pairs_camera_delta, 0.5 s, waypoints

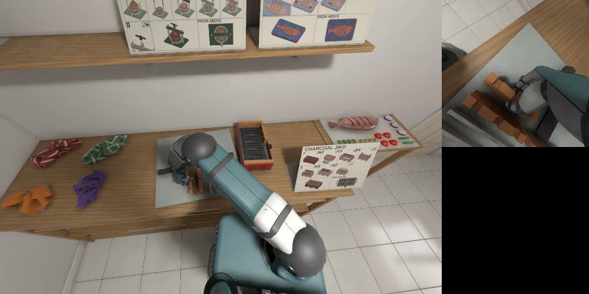R -175 202 952, 59 36 72, -78 47 40, 16, tips 15 33 123, 21 63 125, 4 63 125. Base. Head 7 55. Camera 953, 0 -57 -82

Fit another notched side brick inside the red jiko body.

position x=+15 y=-67 z=-68 rotation rx=+0.1 ry=+5.3 rz=+7.7 grip=-16 thumb thumb_x=+1 thumb_y=+11 thumb_z=-3 index index_x=+0 index_y=-9 index_z=-3 middle middle_x=+0 middle_y=-5 middle_z=-2 | base forward=+0 left=+0 turn_left=+0.0
